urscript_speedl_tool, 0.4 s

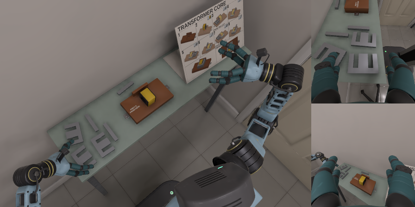R 251 659 473, -93 15 34, 35 5 94, 112, tips 19 -66 131, 19 66 131, -19 66 131, -19 -66 131. L -236 1013 239, 51 73 46, 67 0 -74, 112, tips 19 66 131, 19 -66 131, -19 -66 131, -19 66 131. Base. Camera 1075, 6 90 43, 100 -7 0

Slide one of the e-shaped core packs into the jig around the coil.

speedl(in_tool([0.000, 0.000, 0.000, 0.00, 0.00, 0.00]), a=5) # right
rq_move(0) # right
set_thumb([0.000, 0.000, 0.000]) # right
set_index([0.000, 0.000, 0.000]) # right
set_middle([0.000, 0.000, 0.000]) # right
set_ring([0.000, 0.000, 0.000]) # right
speedl(in_tool([-0.053, 0.000, 0.057, 0.00, -0.02, 0.00]), a=5) # left
rq_move(35) # left
set_thumb([0.000, -0.027, 0.007]) # left
set_index([0.000, 0.038, 0.010]) # left
set_middle([0.000, 0.037, 0.010]) # left
set_ring([0.000, -0.038, 0.010]) # left
set_base([0.000, 0.000, 0.000])
